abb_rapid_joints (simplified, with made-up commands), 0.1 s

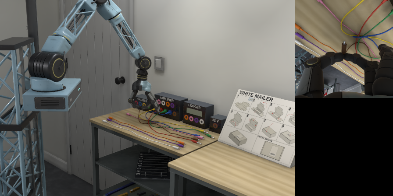R joints -64 45 -27 112 31 36 23, 489 399 92, -5 -7 -100, 99 -10 -4, 0, tips 0 -12 158, 30 107 169, 0 9 160, -30 108 170. Torso joints 656. Base. Camera 548 -1797 757, -1 97 -26, 100 1 1
MoveAbsJ [-64.4,45.1,-26.7,111.6,31.3,35.8,22.8], v10, fine, tool0;
g_MoveTo 0.0;
Set_thumb [0.0,-12.1,157.8];
Set_index [30.3,107.3,169.5];
Set_middle [0.0,8.5,160.1];
Set_ring [-30.3,107.5,169.9];
Set_torso [656.1];
Set_base [0.0,0.0,0.0];

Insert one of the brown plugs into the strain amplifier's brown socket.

MoveAbsJ [-59.5,45.8,-27.2,110.3,37.6,38.0,29.6], v300, fine, tool0;
Set_thumb [0.0,-2.1,151.8];
Set_index [30.3,105.3,171.5];
Set_middle [0.0,-7.5,150.1];
Set_ring [-30.3,105.6,170.9];
Set_base [0.2,0.0,0.0];
